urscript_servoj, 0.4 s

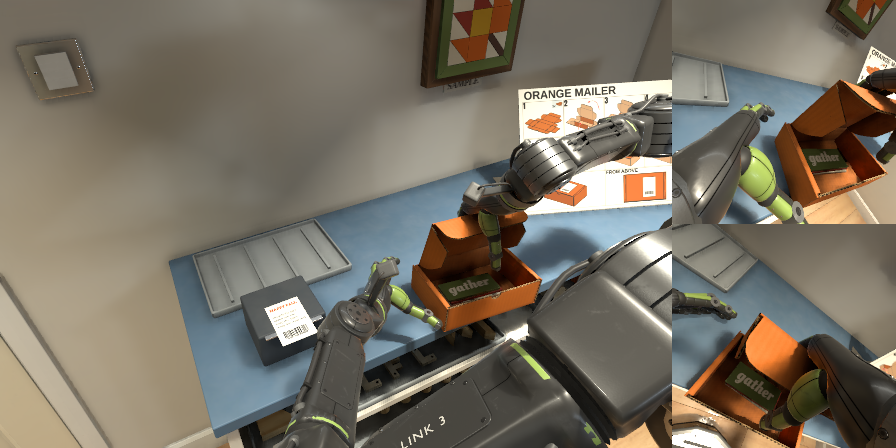R joints 76 12 -88 112 46 -101 100, 404 36 117, -10 0 -100, 99 -7 -10, 92, tips 15 -5 124, 21 101 126, 4 103 125, -12 100 121, -28 104 103. L joints 8 60 -36 108 112 -23 6, 406 154 57, -10 -87 -49, -99 11 1, 96, tips 15 36 107, 21 -130 107, 3 -130 109, -13 -131 105, -30 -124 85. Torso joints 383. Base. Camera -57 514 620, 75 -33 -58, -42 -91 -4
servoj([1.3284, 0.2057, -1.5430, 1.9528, 0.7986, -1.7570, 1.7367]) # right
rq_move(10) # right
set_thumb([0.015, -0.005, 0.124]) # right
set_index([0.021, 0.101, 0.126]) # right
set_middle([0.004, 0.103, 0.125]) # right
set_ring([-0.012, 0.100, 0.121]) # right
set_little([-0.028, 0.104, 0.103]) # right
servoj([0.1407, 1.0462, -0.6333, 1.8906, 1.9478, -0.3961, 0.1076]) # left
rq_move(0) # left
set_thumb([0.015, 0.036, 0.107]) # left
set_index([0.021, -0.130, 0.107]) # left
set_middle([0.003, -0.130, 0.109]) # left
set_ring([-0.013, -0.131, 0.105]) # left
set_little([-0.030, -0.124, 0.085]) # left
set_torso([0.383])
set_base([0.000, 0.000, 0.0000])

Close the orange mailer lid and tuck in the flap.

servoj([1.3260, 0.2050, -1.5432, 1.9478, 0.8049, -1.7538, 1.7318]) # right
rq_move(12) # right
set_thumb([0.015, -0.004, 0.124]) # right
set_index([0.021, 0.102, 0.126]) # right
servoj([0.2131, 0.9983, -0.7717, 1.9062, 1.7657, -0.3078, 0.2612]) # left
set_middle([0.004, -0.130, 0.109]) # left
set_little([-0.031, -0.124, 0.084]) # left
